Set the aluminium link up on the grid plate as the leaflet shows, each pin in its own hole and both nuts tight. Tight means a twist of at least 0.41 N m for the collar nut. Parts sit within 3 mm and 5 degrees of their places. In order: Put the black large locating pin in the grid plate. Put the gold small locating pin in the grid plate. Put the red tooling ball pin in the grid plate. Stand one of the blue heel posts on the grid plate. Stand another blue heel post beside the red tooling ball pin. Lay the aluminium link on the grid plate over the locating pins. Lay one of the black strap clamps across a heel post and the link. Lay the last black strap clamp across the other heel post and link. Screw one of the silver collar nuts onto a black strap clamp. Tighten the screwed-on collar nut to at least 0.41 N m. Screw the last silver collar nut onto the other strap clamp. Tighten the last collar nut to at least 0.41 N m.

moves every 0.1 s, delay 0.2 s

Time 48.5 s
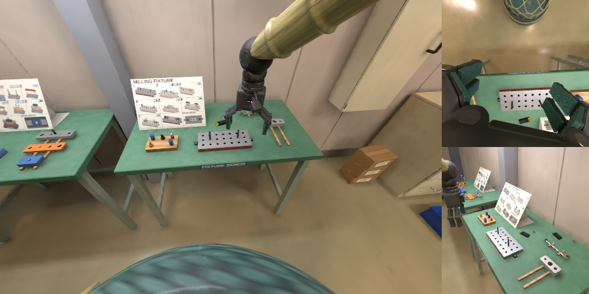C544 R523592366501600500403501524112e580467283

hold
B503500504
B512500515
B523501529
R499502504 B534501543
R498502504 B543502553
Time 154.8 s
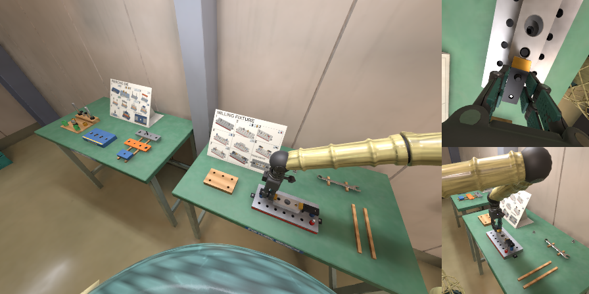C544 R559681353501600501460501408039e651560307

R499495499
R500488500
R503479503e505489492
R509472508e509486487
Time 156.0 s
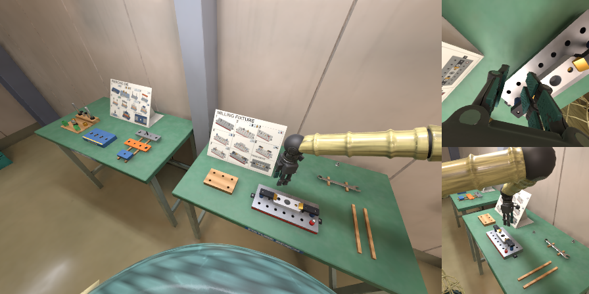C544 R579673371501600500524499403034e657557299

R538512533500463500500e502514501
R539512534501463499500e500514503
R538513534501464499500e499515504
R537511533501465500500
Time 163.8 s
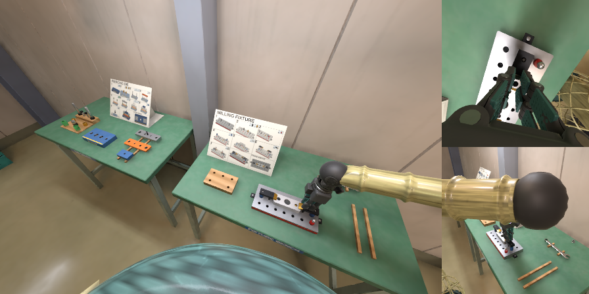C544 R599675335500600500451500413012e680570259

R501501501500551500500e500506499
R501501501500550500500
R501501501500550500500e501505498
R501501500499550500500
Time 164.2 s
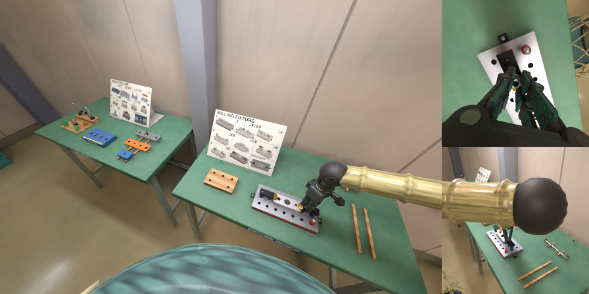C544 R599676335500600500405500470012e680572259

R501501500500551500500e501506497
R501501500500551500500
R500501500499550500500e501508498
R500501500499550500500
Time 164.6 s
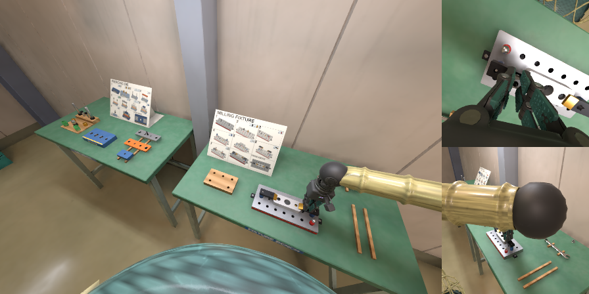C544 R599676335500600500415500552012e681574258

R500501500500551500500
R500501500500550500500e500505499
R500501500500544500500
R500501500500535500515
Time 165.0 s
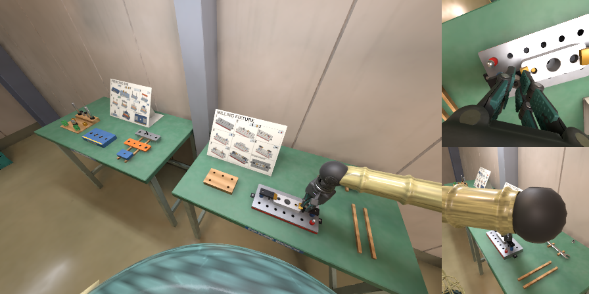C544 R599676335501600500465500594012e681576257

R500501500500519500500
R500500500500503500500
R500500500500487500500e500503499
R500500500500472500500
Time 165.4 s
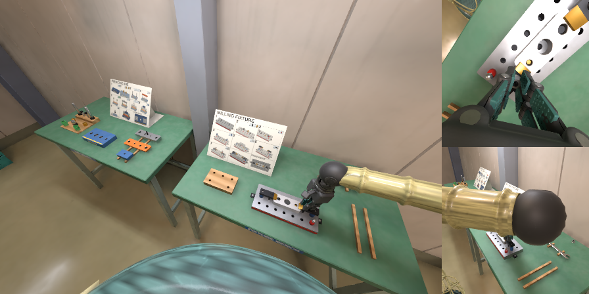C544 R599676335501600500495500600012e681576257

R500500500500460500500
R500500500500453500500e499496502
R499500500500450500500
R499500500500449500500
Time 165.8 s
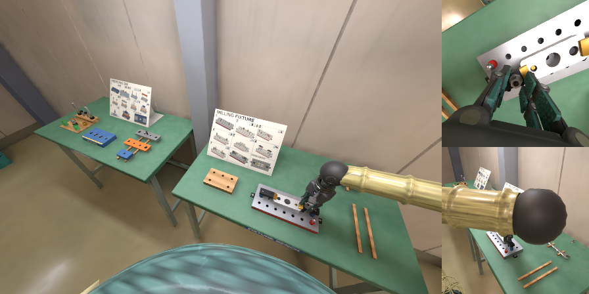C544 R599675335500600500443500582028e681575257

R500499500500449500500e500496501
R500499500500449500500
R500500500500449500500e500496501
R499500501500449500500
